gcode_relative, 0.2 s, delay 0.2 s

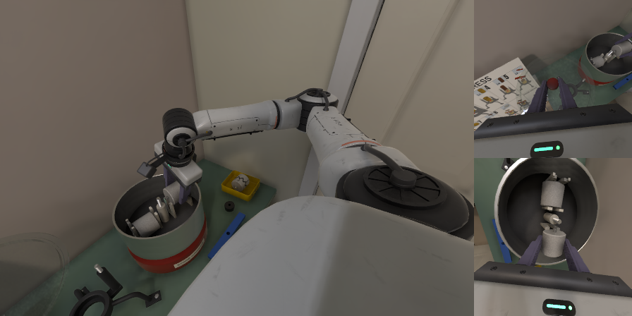R 478 -324 173, 34 -6 -94, 92 -17 34, 55. L 471 46 317, 54 -26 -80, -43 -90 0, 28. Base. Camera 115 -75 598, 41 -68 -60, -86 -52 0

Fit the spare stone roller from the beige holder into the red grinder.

T1 G91 G1 X-0.1 Y0.0 Z-5.1 A0.0 B0.0 C0.0 S45.2
T2 G91 G1 X0.0 Y0.0 Z0.0 A0.0 B0.0 C0.0 S0.0
